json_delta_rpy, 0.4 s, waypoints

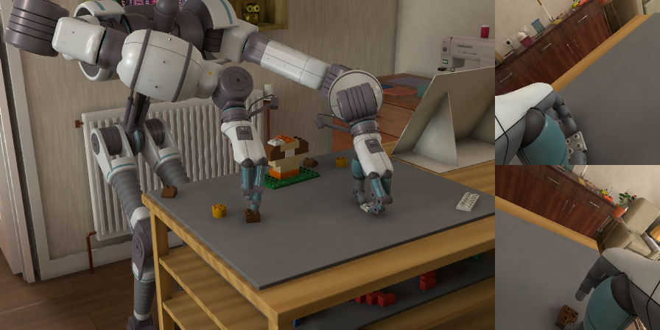R 810 -173 63, 0 0 -100, 89 -45 0, 23, tips 21 28 153, 22 88 155, 9 54 93. L 931 73 12, -1 0 -100, -96 29 0, 19, tips 24 -30 133, 25 -85 135, 9 -54 93. Base. Camera 1788 -887 546, -77 55 -32, 59 81 -2

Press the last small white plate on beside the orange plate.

{"right": {"position": {"x": 0.0, "y": 0.0, "z": -0.1}, "thumb": {"thumb_x": 0.1, "thumb_y": -0.2, "thumb_z": 0.0}, "index": {"index_x": 0.0, "index_y": -0.4, "index_z": 0.0}, "middle": {"middle_x": 0.0, "middle_y": 0.1, "middle_z": 0.2}}, "left": {"position": {"x": -1.1, "y": 0.8, "z": -1.3}, "grip": 0.00, "thumb": {"thumb_x": -0.1, "thumb_y": -2.3, "thumb_z": -0.5}, "index": {"index_x": 0.6, "index_y": 6.6, "index_z": -0.6}, "middle": {"middle_x": 0.0, "middle_y": 0.0, "middle_z": -0.7}}}
